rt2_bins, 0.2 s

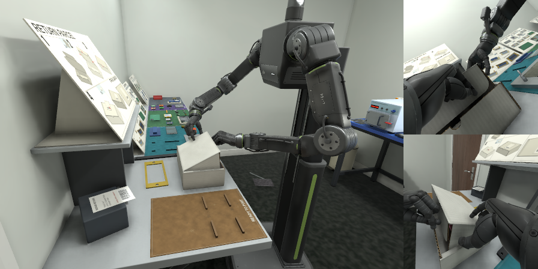R 421 -1 965, -31 51 -81, 66 72 20, 32, tips 13 9 104, 13 71 105, 5 37 62, -8 34 56, -18 33 50. L 357 41 948, 67 -29 -69, -68 15 -72, 0, tips 8 -44 102, 16 -33 100, 5 -38 57, -8 -34 50, -18 -34 45. Base. Camera 462 912 1326, -6 -93 -35, -100 6 2

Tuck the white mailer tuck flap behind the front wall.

0 126 128 125 122 136 127 165 128 128 128 128 127 128 128 128 128 128 128 128 128 128 128 121 127 130 128 128 128 255 127 136 131 127 121 131 128 128 128 128 127 128 128 127 128 128 128 128
